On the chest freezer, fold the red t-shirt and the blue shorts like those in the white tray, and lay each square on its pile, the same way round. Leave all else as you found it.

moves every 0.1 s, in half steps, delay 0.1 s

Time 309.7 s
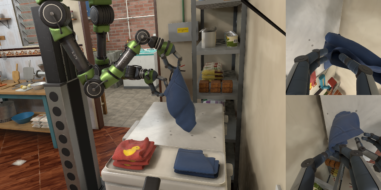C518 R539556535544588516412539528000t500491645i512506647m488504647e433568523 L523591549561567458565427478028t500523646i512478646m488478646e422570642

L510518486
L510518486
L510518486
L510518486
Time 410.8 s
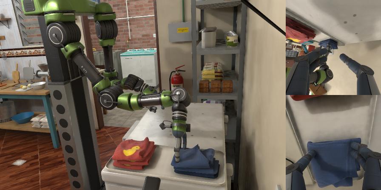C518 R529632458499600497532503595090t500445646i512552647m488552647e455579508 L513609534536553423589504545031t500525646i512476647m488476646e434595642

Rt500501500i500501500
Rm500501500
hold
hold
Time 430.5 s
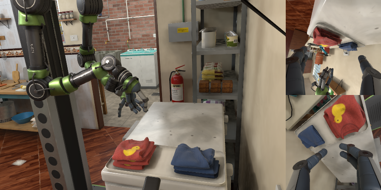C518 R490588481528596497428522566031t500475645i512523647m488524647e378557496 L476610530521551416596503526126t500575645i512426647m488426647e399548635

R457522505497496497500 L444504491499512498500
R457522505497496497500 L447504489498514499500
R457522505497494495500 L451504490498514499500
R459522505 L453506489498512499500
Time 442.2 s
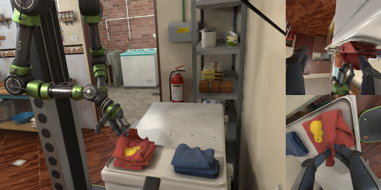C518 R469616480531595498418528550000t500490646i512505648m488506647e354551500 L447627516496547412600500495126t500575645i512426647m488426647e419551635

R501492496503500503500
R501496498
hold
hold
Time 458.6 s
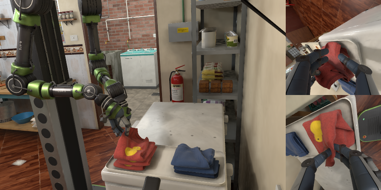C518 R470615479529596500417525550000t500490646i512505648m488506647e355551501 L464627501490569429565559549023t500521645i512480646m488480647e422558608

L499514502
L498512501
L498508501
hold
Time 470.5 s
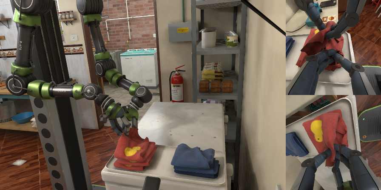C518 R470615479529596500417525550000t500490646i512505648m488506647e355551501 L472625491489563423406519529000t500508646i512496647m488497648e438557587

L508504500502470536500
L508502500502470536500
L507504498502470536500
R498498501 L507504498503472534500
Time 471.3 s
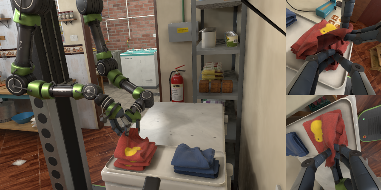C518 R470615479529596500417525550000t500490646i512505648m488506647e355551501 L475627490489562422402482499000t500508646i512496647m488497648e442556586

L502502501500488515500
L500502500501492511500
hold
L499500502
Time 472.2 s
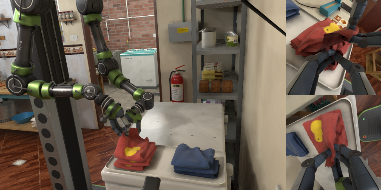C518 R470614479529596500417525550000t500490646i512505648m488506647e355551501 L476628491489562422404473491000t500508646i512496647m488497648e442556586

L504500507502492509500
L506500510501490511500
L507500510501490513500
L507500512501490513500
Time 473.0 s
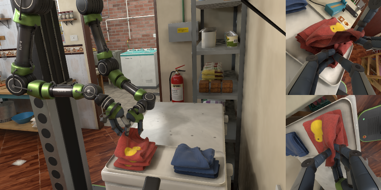C518 R470614479529596500417525550000t500490646i512505648m488506647e355551501 L478628493489562422409462482000t500508646i512496647m488497648e443556586

hold
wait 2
L499498502t500491496i500507497m500508496
Lt500500498i500498498m500498498
L504496501t500510499i500488499m500487499
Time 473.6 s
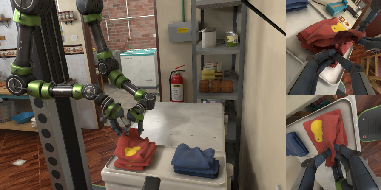C518 R470614479529596500417525550000t500490646i512505648m488506647e355551501 L478628493489562422410461481000t500508646i512496647m488497648e443556587

L508496500t500513500i500484500m500484499
L511496499t500514500i500485500m500484499
L513498499t500507500i500491500m500491500
L513496504i500497500m500496500
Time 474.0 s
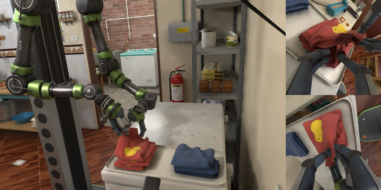C518 R470614479529596500417525550000t500490646i512505648m488506647e355551501 L480628493489562422410461481022t500520645i512482647m488482646e444556586

L512494508
L512488518499502498500
L510484524500504494500
L510478532499508489500
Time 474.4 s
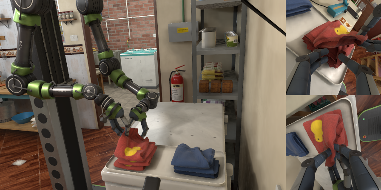C518 R470615479529596500417525550000t500490646i512505648m488506647e355551501 L482627494489562422410461482025t500522645i512480647m488480646e445555586

L510474538497510487500
L511470543498512485500
L508470546499514483500
L506470545499514483500
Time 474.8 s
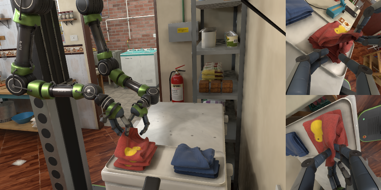C518 R470614479529596500417525550000t500490646i512505648m488506647e355551501 L484623500489562422406468487025t500522645i512480647m488480646e442556589

L503472542499514483500
L500476537497510487500
L500478529497508489500
L498486520
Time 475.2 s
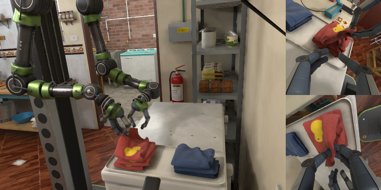C518 R470614479529596500417525550000t500490646i512505648m488506647e355551501 L485618507489562422403476494025t500522645i512480647m488480646e439557592

L499492510499504496500
L499496504501502498500
hold
hold
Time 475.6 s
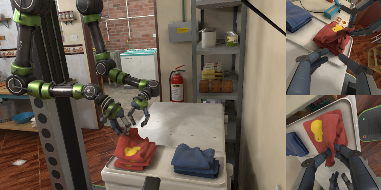C518 R470614479529596500417525550000t500490646i512505648m488506647e355551501 L485617509489562422402478496025t500522645i512480647m488480646e438557593

hold
L496500501501502498500
L496500501499504496500
L493500502498506491500
L493500502496510486500
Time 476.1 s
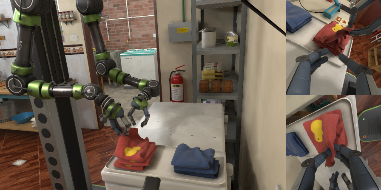C518 R470614479529596500417525550000t500490646i512505648m488506647e355551501 L485617509489562422402480497025t500522645i512480647m488480646e438557593

L489502503495514480500
L487502503495520474500
L485504502494522469500
L485504502493524467500
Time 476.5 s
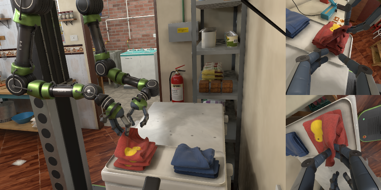C518 R470614479529596500417525550000t500490646i512505648m488506647e355551501 L484618509490561421401491506025t500522645i512480647m488480646e437557594

L484506500493526467500
L484506498493526467500
L483508495493526465500
L483508495493526465500
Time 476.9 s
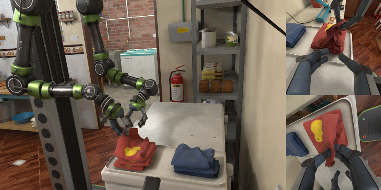C518 R470614479529596500417525550000t500490646i512505648m488506647e355551501 L481619509490559420403510520025t500522645i512480647m488480646e435558594

L483508493493526465500
L483508493493526467500
L484510491493524467500
L486510492493524465500
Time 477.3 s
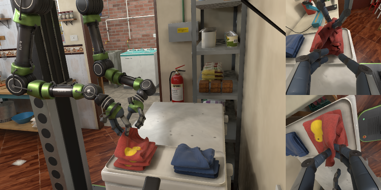C518 R470614479529596500417525550000t500490646i512505648m488506647e355551501 L479620507489558419410529533025t500522645i512480647m488480646e434558595

L484510489493526465500
L486510490493526465500
L485510487493526465500
L485510486491524464500
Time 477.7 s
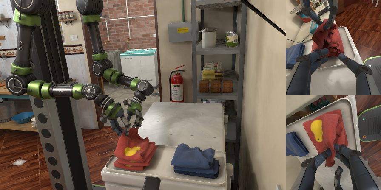C518 R470614479529596500417525550000t500490646i512505648m488506647e355551501 L477622505489557418423547543025t500522645i512480647m488480646e432558595

L484512483491524464500
L485512481491524466500
L483514479493522467500
L483514479492520469500
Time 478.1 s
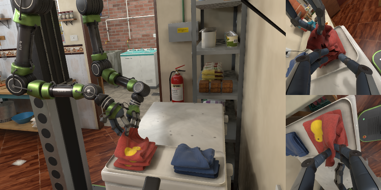C518 R470614479529596500417525550000t500490646i512505648m488506647e355551501 L475624502489555417440563550025t500522645i512480647m488480646e430558596

L483512479494518471500
L486510482494516476500
L491506487497512482500
L494504492497508489500
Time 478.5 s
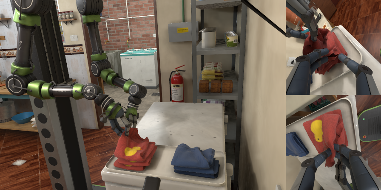C518 R470614479529596500417525550000t500490646i512505648m488506647e355551501 L472626499489553416456573553025t500522645i512480647m488480646e430558596

hold
hold
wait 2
L499500504
L500498506
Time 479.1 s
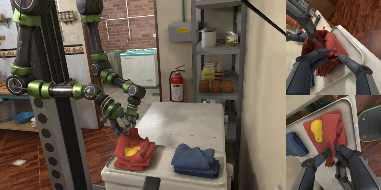C518 R470614479529596500417525550000t500490646i512505648m488506647e355551501 L472626498488553416460575553025t500522645i512480647m488480646e429558596

L503496513500498500500
L505492518501498502500
L506492524
R498500501499500498500 L507490527501498504500
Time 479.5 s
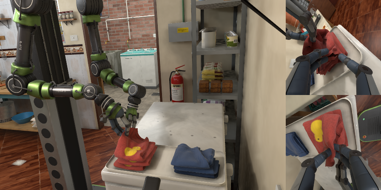C518 R470614479529596500417525550000t500490646i512505648m488506647e355551501 L473626500489553416459575553025t500522645i512480647m488480646e429558597

R497502503497500495500 L506490529
R495504505496500493500 L508488529499498504500
R495506505494500490500 L506488529500496506500
R492508506493500488500 L509486527504494509500
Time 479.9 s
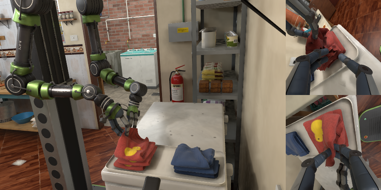C518 R470615479532595498418528550000t500490646i512505648m488506647e354551501 L474624504488553416457574552025t500522645i512480647m488480646e428558599

R492510506492500485500 L509486527506492510500
R492510506492500483500 L509486527505492512500
R492510506492500483500 L509486527505492512500
R493510509490498483500 L509484525503492511500
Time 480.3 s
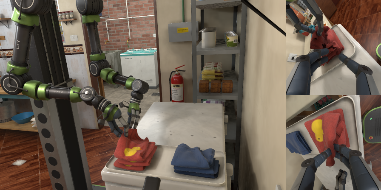C518 R469616480539592494421537549000t500490646i512505648m488506647e351549500 L476622509489554417451570552025t500522645i512480647m488480646e427558600

R493510509490498483500 L509484525503492511500
R493510509490498483500 L508486523504492509500
R492512506492500483500 L505488518504494509500
R494512507492500483500 L503492511
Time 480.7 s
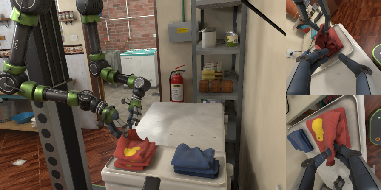C518 R468618481547588490424546546000t500490646i512505648m488506647e348548497 L477620513489555418444565551025t500522645i512480647m488480646e426558600

R494512507492500483500
R494510507491500481500
R494510507491500481500 L499498502
R494510507491500481500
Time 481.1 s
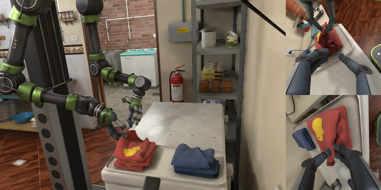C518 R467620481555582486429555543000t500490646i512505648m488506647e346547494 L478619514489556418442564551025t500522645i512480647m488480646e426558600

R495510509493500481500
R495512509492500483500
R496512507492500483500
R496512507490500483500
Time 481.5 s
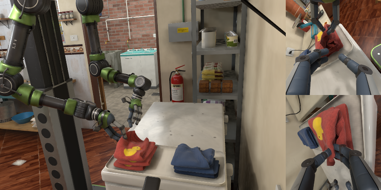C518 R467622483563575482435564541000t500490646i512505648m488506647e347547490 L478619514489556418442564551025t500522645i512480647m488480646e426558600

R496510505490500483500
R496510505492500483500
R496508505494500486500
R496506505495500488500
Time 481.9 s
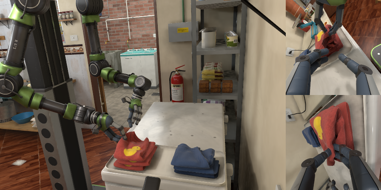C518 R467624483570568478441572537000t500490646i512505648m488506647e349548486 L478619514489556418442564551025t500522645i512480647m488480646e426558600

R496504505496500491500
R497504503
hold
hold
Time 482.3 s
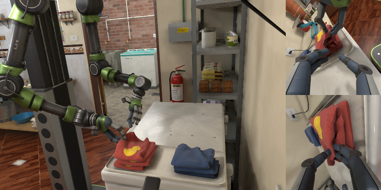C518 R466625484573564477445575536000t500490646i512505648m488506647e351549484 L478619514489556418442564551025t500522645i512480647m488480646e426558600

hold
R502496501i500490496m500492497
R502492499t500507496i500496497m500497498
R505490497t500496498i500507498m500507499
R503488497t500489499i500514499m500514500
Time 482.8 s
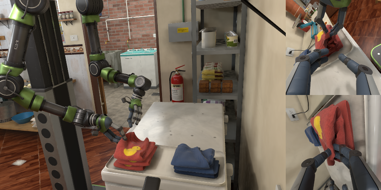C518 R467624484573564477445575536000t500490646i512506648m488506647e351549484 L478619514489556418442564551025t500522645i512480647m488480646e426558600

R501488498t500487500i500515499m500515500
R496488499i500512500
R489490501t500496500i500506500m500505500
R484494504i500502500
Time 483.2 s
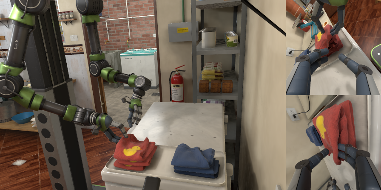C518 R467623483573564477445575536024t500479645i512519646m488520646e350548485 L478619514489556418442564551025t500522645i512480647m488480646e426558600

R477496508
R475496509
R470496512
R466496511
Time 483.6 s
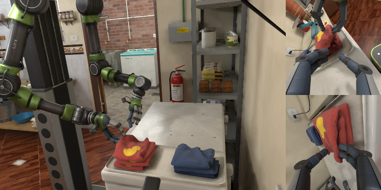C518 R464622484573564477445575536026t500478645i512521646m488521647e348547482 L478619514489556418442564551025t500522645i512480647m488480646e426558600

R464492511
R464488511
R466482511
R468478512
